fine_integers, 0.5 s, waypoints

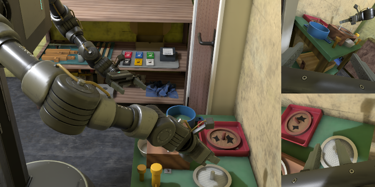R 707 -282 86, 63 37 -68, 51 -86 0, 33. L 444 145 61, 67 -74 -9, -71 -67 22, 110. Camera 525 -1077 793, -3 85 -52, 100 4 0
70651,-28189,8590,-26115,-7123,-11336,3307,44360,14497,6126,18320,-5850,15123,11000

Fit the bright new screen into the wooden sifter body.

69758,-30830,8723,-25841,-7626,-11224,3307,44375,14535,6100,18320,-5842,15125,11000
